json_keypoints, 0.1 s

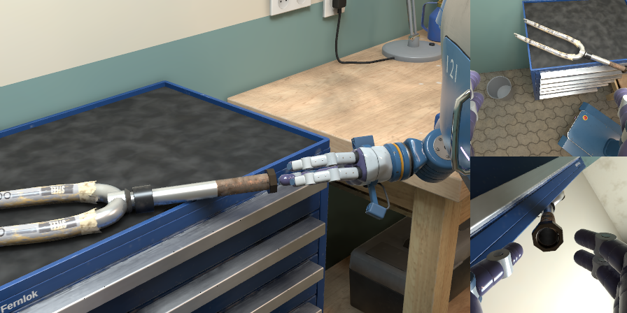R 336 -246 989, 97 24 -3, -18 81 56, 51, tips 0 -34 146, 12 33 146, -12 33 147. L 571 193 1415, 35 -58 -74, -83 -56 4, 126, tips 0 75 145, 12 -74 147, -12 -74 147. Camera 400 717 1474, 2 -91 -42, -100 -2 -2
{"right": {"points": [219.2, -274.4, 992.0, 342.1, -274.6, 969.0, 329.4, -217.6, 1008.6], "thumb": [0.0, -34.5, 145.7], "index": [11.5, 33.2, 146.5], "middle": [-11.5, 33.2, 146.9]}, "left": {"points": [529.3, 262.4, 1504.1, 510.5, 152.6, 1418.5, 631.8, 233.8, 1412.4], "thumb": [0.0, 75.1, 145.4], "index": [11.5, -74.1, 146.5], "middle": [-11.5, -74.1, 146.5]}}

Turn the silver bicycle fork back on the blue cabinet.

{"right": {"points": [215.9, -274.5, 992.0, 338.9, -274.9, 969.3, 326.1, -217.9, 1008.8], "thumb": [0.0, -34.4, 145.8], "index": [11.5, 33.4, 146.5], "middle": [-11.5, 33.1, 147.0]}, "left": {"points": [529.5, 262.6, 1504.2, 510.7, 152.8, 1418.5, 632.0, 234.0, 1412.4]}}
